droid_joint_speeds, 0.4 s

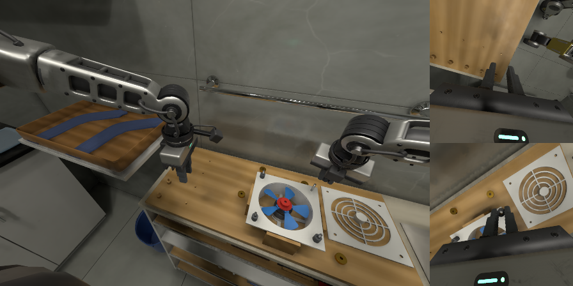R joints 100 35 -114 100 -106 69 -92, 517 -168 945, 34 -11 -94, -31 -95 0, 14. L joints 118 51 -126 122 -81 69 160, 370 208 971, 0 0 -100, -99 -12 0, 24. Torso joints 439. Base. Camera 120 30 1323, 73 27 -63, 35 -94 0

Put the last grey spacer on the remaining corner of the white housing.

[-0.04, -0.10, 0.00, 0.03, -0.05, 0.02, 0.14, 0.89, 0.00, 0.00, 0.00, 0.00, 0.00, 0.00, 0.00, 0.78, 0.000, 0.000, 0.000, 0.000]
